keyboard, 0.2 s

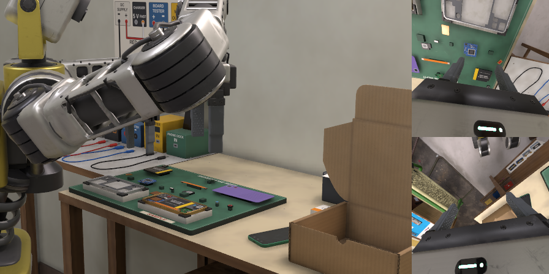R 1 233 1062, 0 100 0, -23 0 97, 110. L -173 411 1760, 0 100 0, -70 0 72, 70. Base. Camera 521, 0 21 98, 100 0 0

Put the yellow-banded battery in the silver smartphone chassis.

L> d19 f20 w38
